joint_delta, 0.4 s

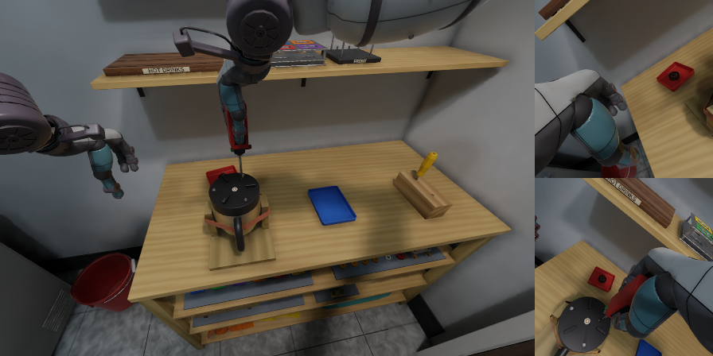R joints 151 37 -112 121 81 -65 78, 637 -19 381, -4 2 -100, 99 16 -4, 35, tips 22 31 153, 30 87 155, 5 87 154. L joints 115 70 -85 128 62 -75 62, 638 269 278, 1 -1 -100, -100 -1 -1, 74, tips 21 -11 153, 30 -105 155, 6 -105 155. Torso joints 471. Base. Head -10 42. Camera 204 -14 618, 73 -13 -67, -17 -99 0

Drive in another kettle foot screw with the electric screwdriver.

R506434474444499415680485t502538486i499474492m500487495 L499500499501499500501499t500500500i500500500m500500500 T501 B500500500 E499500
